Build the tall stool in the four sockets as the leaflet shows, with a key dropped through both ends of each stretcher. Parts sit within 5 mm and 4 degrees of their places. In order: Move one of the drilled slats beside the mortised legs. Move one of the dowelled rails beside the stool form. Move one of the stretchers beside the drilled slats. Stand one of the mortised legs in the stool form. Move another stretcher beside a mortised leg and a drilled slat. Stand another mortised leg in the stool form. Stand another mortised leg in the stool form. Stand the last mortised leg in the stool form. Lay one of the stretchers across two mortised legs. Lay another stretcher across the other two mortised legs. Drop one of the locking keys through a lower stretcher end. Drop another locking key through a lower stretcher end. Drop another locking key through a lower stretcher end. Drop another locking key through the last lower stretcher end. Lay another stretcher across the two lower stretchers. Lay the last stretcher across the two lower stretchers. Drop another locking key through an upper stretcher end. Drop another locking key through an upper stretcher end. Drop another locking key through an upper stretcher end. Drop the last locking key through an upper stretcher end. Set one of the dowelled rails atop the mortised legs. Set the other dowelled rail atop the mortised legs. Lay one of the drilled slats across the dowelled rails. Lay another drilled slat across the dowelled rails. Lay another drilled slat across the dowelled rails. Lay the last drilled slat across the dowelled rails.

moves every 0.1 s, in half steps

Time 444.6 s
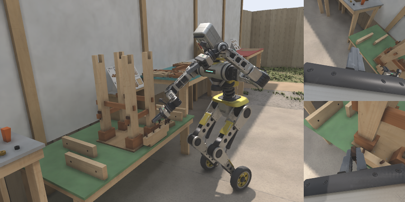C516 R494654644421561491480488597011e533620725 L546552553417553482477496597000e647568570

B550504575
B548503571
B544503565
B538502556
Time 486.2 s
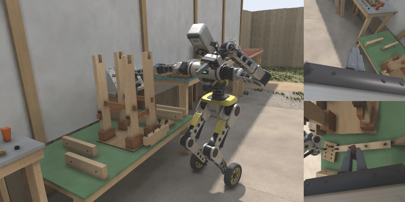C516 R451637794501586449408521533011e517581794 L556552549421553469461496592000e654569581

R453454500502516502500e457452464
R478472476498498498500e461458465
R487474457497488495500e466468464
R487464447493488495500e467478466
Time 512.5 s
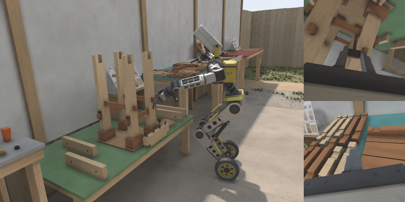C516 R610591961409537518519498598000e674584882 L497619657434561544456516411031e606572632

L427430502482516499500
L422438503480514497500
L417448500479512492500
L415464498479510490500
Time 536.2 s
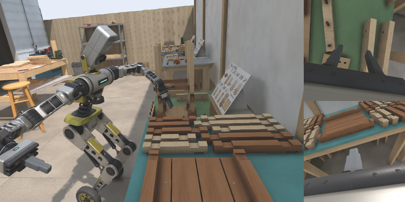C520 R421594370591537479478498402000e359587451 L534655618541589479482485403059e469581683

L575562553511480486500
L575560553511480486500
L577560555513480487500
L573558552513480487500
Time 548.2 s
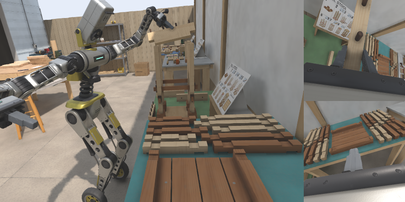C520 R421556370591537479478498402000e359549451 L541507620566564460491453412038e470522680

B494500505
B485500513
B473499524
R499496502 L494494505 B462499533
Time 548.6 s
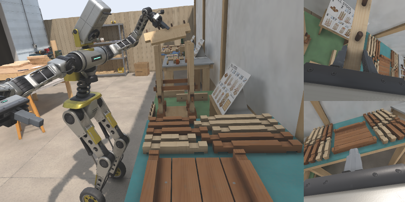C520 R424556374591537484483498401000e358549452 L531507630568564463496453412038e460522685

R499498502 L494494505 B453498541
R499498502 B445498547
L496496502 B439497553
B436497556
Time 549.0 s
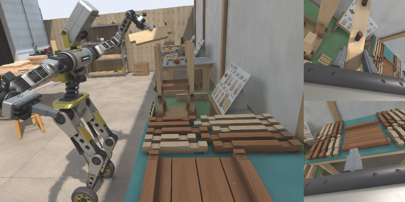C520 R430556388593537497498498400000e354549455 L498507657573563473509453412038e422522700

R500500500 B434496558
B434496558
B436497557
B440497553
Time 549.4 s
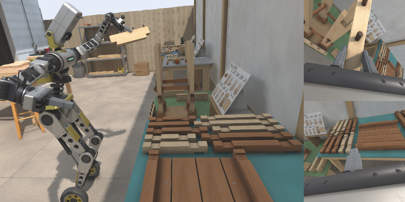C520 R435556405592537513515498401000e348549458 L455507682576563486523453415038e373522711

B445497548
R500502497 B452498542
R498502496 B462499534
B472499525
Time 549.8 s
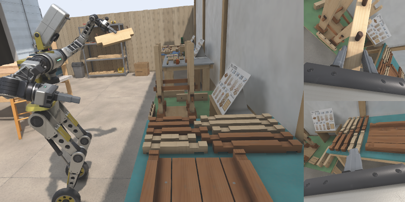C520 R436556417590537524527498404000e344549459 L424506694577563495533453418038e336522713

L504500498 B483500515
R500502497 L505498496 B494500507
L504498498 B506500505
B516500510
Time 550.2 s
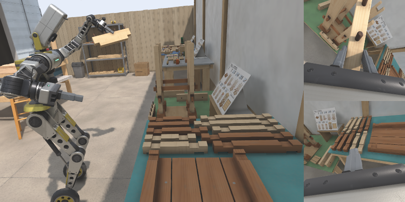C520 R439556419589537526529498404000e344549459 L420506696577563497536453419038e328522713

B526501519
B535501527
R503500502 B544501533
B552502539
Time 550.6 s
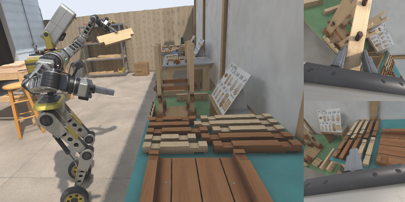C520 R469556434586537534537499407000e367549465 L426506708577563504542453422038e333522717

L500498500 B558503543
B563503547
R502500501 L499498502 B566503550
B568503551
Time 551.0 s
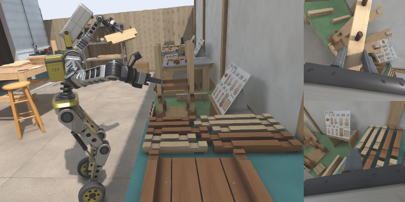C520 R516556465581537546550499413000e410549480 L434506730576563515553453429038e340522725

B568503551
B566503550
B563503548
B559503544
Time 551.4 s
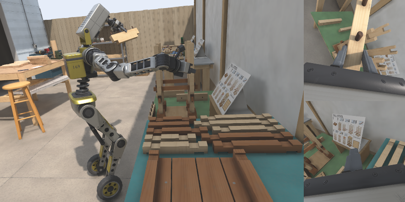C520 R559556504573537557562498422000e452549503 L439507754573564526563453438038e347522735

B553502539
R497498498 B546501534
B537501528
B527501521
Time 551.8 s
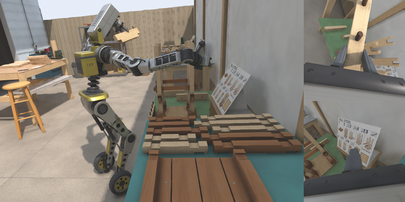C520 R584556532567537564570499428000e480549523 L441507769570564533569453444038e351522742

R497500498 B517500513
R496500495 L498496496 B508500505
B502500497
B499500488
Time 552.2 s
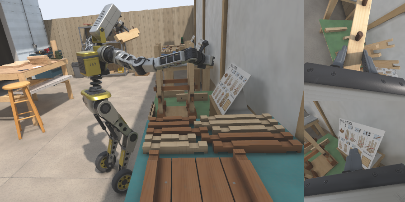C520 R587556535567537565570498429000e486549528 L442507771570563533569453445038e352522744

B499500478
R500500497 L502496497 B500500468
B501500459
R500500497 B501500450
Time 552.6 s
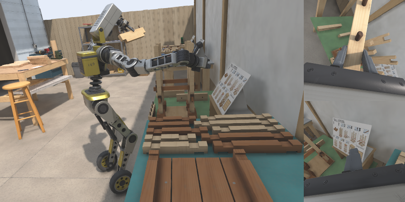C520 R577556515573537557562498422000e476549520 L457507766573564526563453438038e363522747

R497500498 L501496498498502499500 B501500443
R497500498 B500500437
B500500431
B500500426
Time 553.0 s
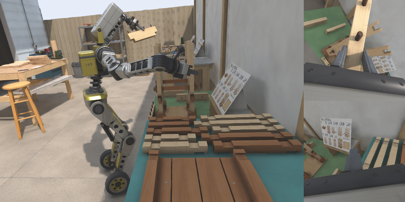C520 R556556486582537544548498412000e456549507 L481507753576564512551453428038e388522751

B500500422
R498500499 L498498499 B500500420
B500500419
B500500419
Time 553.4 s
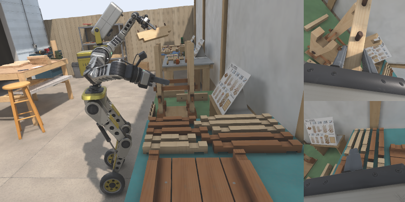C520 R513556449591537521523498403000e427549496 L513507726577564491530453417038e419522750

B500500420
B500500422
B500500426
B500500431
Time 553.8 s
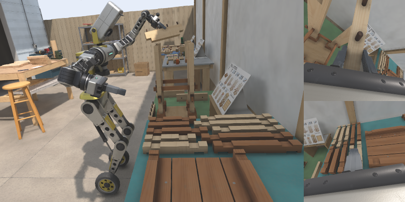C520 R471556427593537500500499400000e396549492 L533507697573564474510453412038e448522741

R501500498 B500500436
B500500443
R502500501 B500500451
R502500501 B500500459
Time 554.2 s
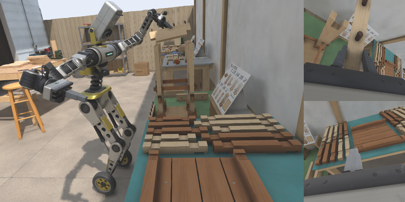C520 R438556417592537485484498401000e374549494 L544507673568564463496453412038e468522731

R502500501 L498496503 B500500468
B500500477
R502500501 B500500487
R503500500 L498498503
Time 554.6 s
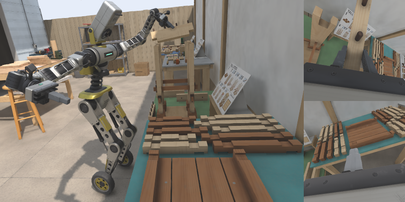C520 R426556415591537479478499402000e364549496 L546506665565564459490453412038e475522725

hold
hold
hold
L501486511506500499500
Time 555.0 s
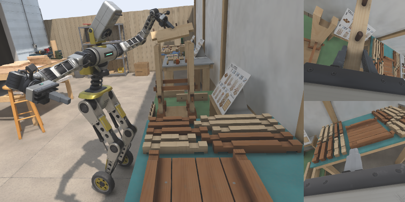C520 R426556415591537479478498402000e365549496 L546507665565564459490453412038e475522725

L506476528514500498500
L507478543521500499500
L507490553527500501500
L508498562529500502500
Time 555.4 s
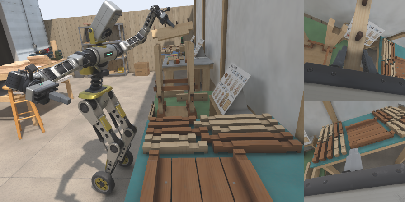C520 R426556415591537479478498402000e365549496 L548503675565570471490469405038e476519723

L511506561529500502500
L511516551524500501500
L509528537519500502500
L505536519510498500500
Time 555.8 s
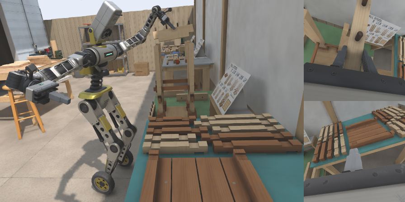C520 R426556415591537479478498402000e365549496 L550508685564575483490485402038e476519724

L501540506
L497534500500500500500
L497524500
L498514499
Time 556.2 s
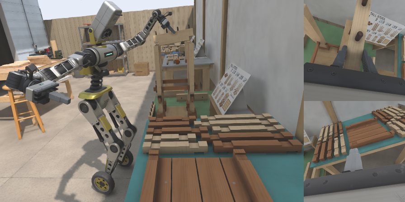C520 R426556415591537479478498402000e365549496 L550515686564575483491486401038e474523727

L498510499
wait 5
L498496499
hold
hold
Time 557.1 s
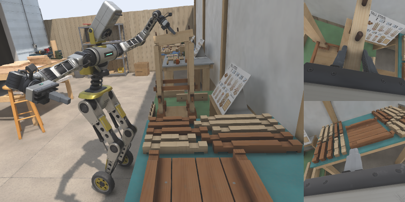C520 R426556415591537479478498402000e365549496 L550516685564575483491486401038e473524727

hold
L497504498
L496512495
L498514493502500501500
L498510496
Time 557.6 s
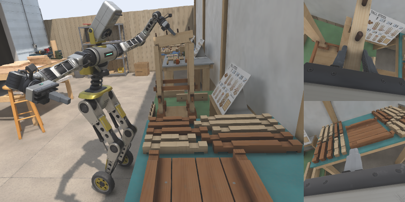C520 R426556415591537479478498402000e365549496 L550519685564575483491486401038e473525728

L498506499
L499504502
L499502502
L498498503
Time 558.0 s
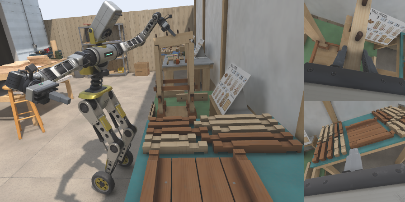C520 R426556415591537479478498402000e365549496 L550520685563576484491486401038e473526728

L498498506
L499496507
L499498507
L501498506
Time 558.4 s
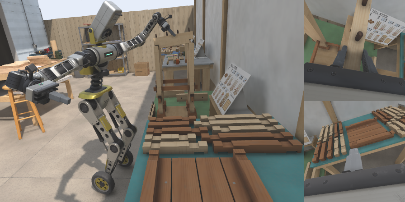C520 R426556415591537479478498402000e365549496 L550520686564575483491486401038e472526729

L499500504503500500500
L499504502506500499500
L498506496508500499500
L498508493510500500500
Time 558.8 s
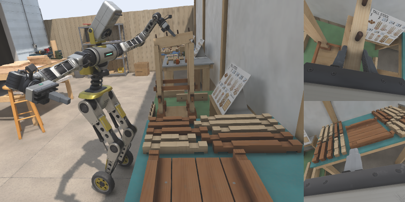C520 R426556415591537479478498402000e365549496 L550521686565575486491489401038e472526729

L499508492513500500500
L500506490513500500500
L498502493508500499500
hold
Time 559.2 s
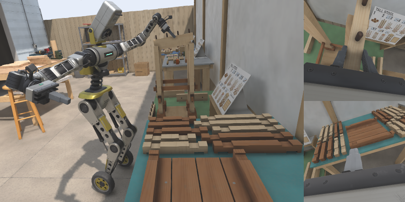C520 R426556415591537479478498402000e365549496 L550523684564576492491497400038e473526728

hold
L499496502
hold
L500498500
L500506500502500501500
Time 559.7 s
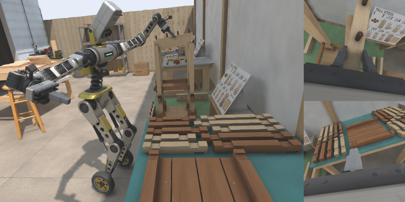C520 R426556415591537479478498402000e365549496 L550523684565576492491497400038e473526728

L501514498502500504500
L502518497504500505500
L502518497504500505500
L501518498504500505500
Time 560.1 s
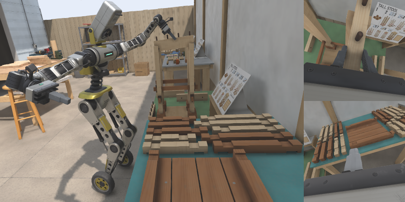C520 R426556415591537479478498402000e365549496 L551527683562579494491499400038e474526727

L501518498504500505500
L501514498
L501510498500500503500
L501508498
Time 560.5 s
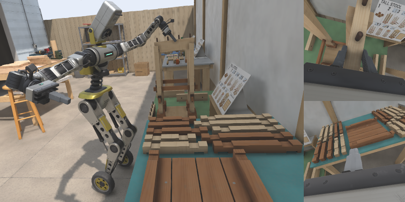C520 R426556415591537479478498402000e365549496 L551531683559580495491500400038e474527727

L498508499502500501500
L497506500
L494502501
L493498499
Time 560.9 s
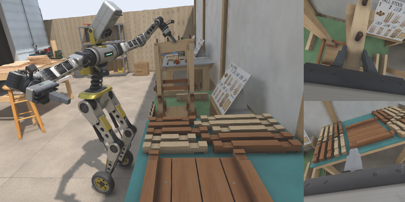C520 R426556415591537479478498402000e365549496 L551533683559580495491501400038e474527727

L492496501
L492496501
L494498501499500502500
L496500499500500503500
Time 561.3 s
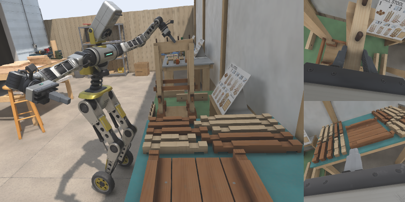C520 R426556415591537479478498402000e365549496 L550533683559581495491500400038e473527728

L498502499500500503500
L500504500500500503500
L503506500500500503500
L503506500500500503500
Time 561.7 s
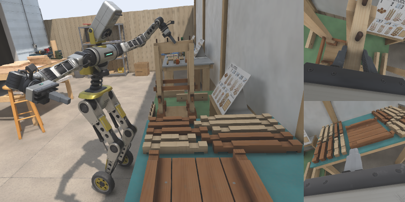C520 R426556415591537479478498402000e365549496 L550534683557582495491500400038e474527727

L503504500
hold
hold
hold
L498508499
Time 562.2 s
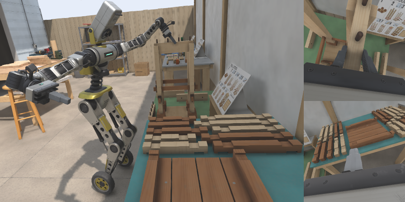C520 R426556415591537479478498402000e365549496 L551535683556582495491500400038e474528727

L498518499502500501500
L500520500
L498512499e495496504
L498508499
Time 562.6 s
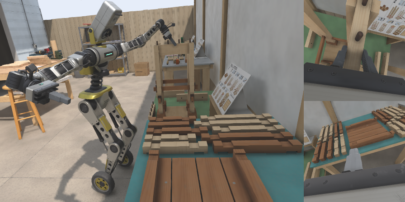C520 R426556415591537479478498402000e365549496 L551539683556583496491501400038e473528728

L498504499
hold
hold
L500502500499500502514
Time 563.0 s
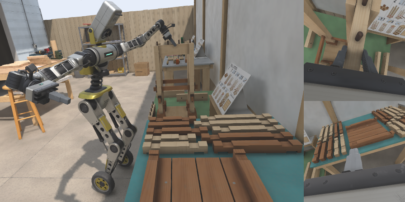C520 R426556415591537479478498402000e365549496 L551540683556583496491501400038e473528728

hold
hold
hold
L496494499
L490486500
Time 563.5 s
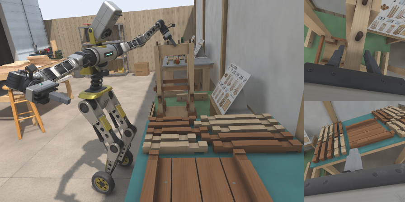C520 R426556415591537479478498402000e365549496 L550540683555583495491500400052e473528728

L482472501
L472458504
L473462502
L486480502
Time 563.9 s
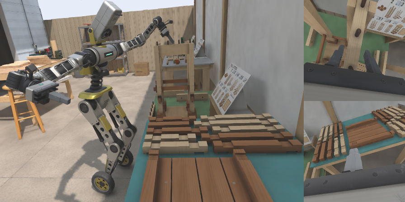C520 R426556415591537479478498402000e365549496 L546533683556583495491500400052e472527729

hold
hold
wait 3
L501502498
hold
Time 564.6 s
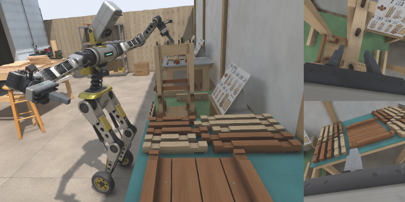C520 R426556415591537479478498402000e365549496 L545532683555583495491500400052e472527728

hold
hold
L493490502494504501500
L482480504486508505500
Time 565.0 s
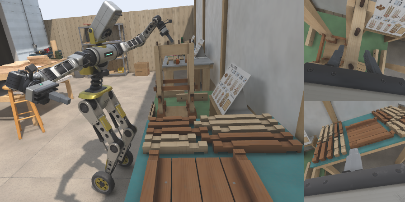C520 R426556415591537479478499402000e365549496 L544531683555583492489497401052e472527729

L471468505478514508500
L465462506474518510500
L462460503471518511500
L460462502470518512507
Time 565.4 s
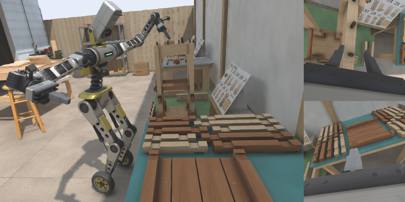C520 R426556415591537479478498402000e365549496 L537523684546583469478477405052e469527731

L459462501472518514500
L456464498472518514500
L452466493472518514500
L449470491472516516500
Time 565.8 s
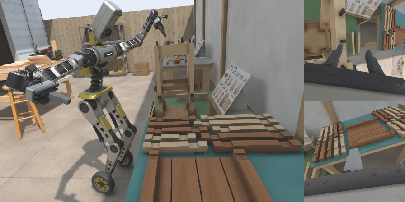C520 R426556415591537479478498402000e365549496 L527515684532578446469455416059e467527732

L446474488474516518500
L442480483474516520500
L437486476476516522500
L432494470477514523500
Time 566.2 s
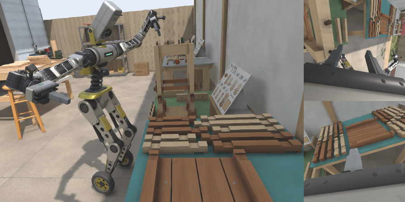C520 R426556415591537479478498402000e365549496 L514511679514570430469436430059e465529734

L429506465478514526500
L424518461479512530500
L422534457484510531500
L420548456488506531500
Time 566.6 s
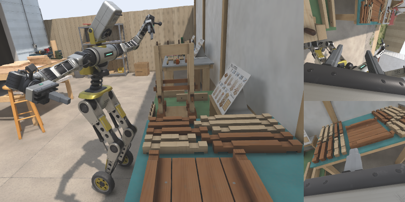C520 R426556415591537479478498402000e365549496 L497516671494560420479421442059e457534738

L426562458491504534500
L433574463496502535500
Re501500498 L441584469500498533500e446528517
L447592477504496531500e449528511
